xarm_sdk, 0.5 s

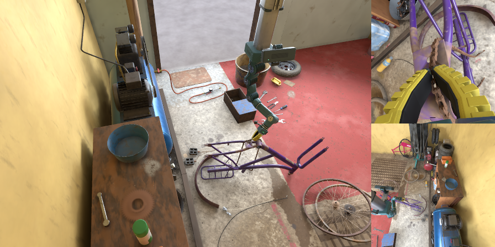R 360 -87 550, 17 -62 -76, -90 22 -38, 2. Base. Camera 1461 -891 2196, -65 13 -75, 22 97 -3
arm.set_servo_cartesian([360.0, -86.7, 549.5, -153.7, -31.5, -118.4])
arm.set_gripper_position(14)
base.move(0.0, 0.0, 0.0)

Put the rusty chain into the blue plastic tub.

arm.set_servo_cartesian([360.0, -85.8, 591.2, -153.6, -31.4, -118.4])
arm.set_gripper_position(9)
